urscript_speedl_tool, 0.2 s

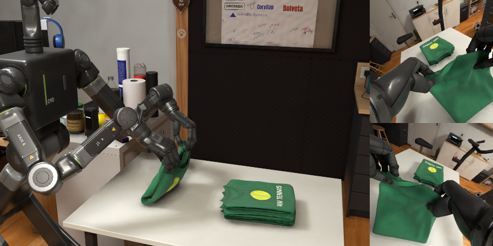R -56 581 1288, 16 95 25, 95 -8 -31, 5, tips 16 41 122, 20 61 125, 4 60 126, -13 54 122, -28 56 109. L -5 573 1413, -4 95 -30, -94 7 34, 0, tips 16 -44 122, 20 -58 126, 4 -56 124, -13 -51 121, -27 -53 109. Base. Camera 1531, 0 32 95, 100 0 0

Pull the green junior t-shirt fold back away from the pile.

speedl(in_tool([0.027, 0.006, -0.089, -0.18, 0.02, -0.04]), a=5) # right
rq_move(255) # right
set_thumb([0.000, 0.000, 0.000]) # right
set_index([0.000, 0.000, 0.000]) # right
set_middle([0.000, 0.000, 0.000]) # right
set_ring([0.000, 0.000, 0.000]) # right
set_little([0.000, 0.000, 0.000]) # right
speedl(in_tool([0.026, -0.008, -0.099, 0.16, 0.02, 0.00]), a=5) # left
rq_move(255) # left
set_thumb([0.000, 0.000, 0.000]) # left
set_index([0.000, 0.000, 0.000]) # left
set_middle([0.000, 0.000, 0.000]) # left
set_ring([0.000, 0.000, 0.000]) # left
set_little([0.000, 0.000, 0.000]) # left
set_base([0.000, 0.000, 0.00])
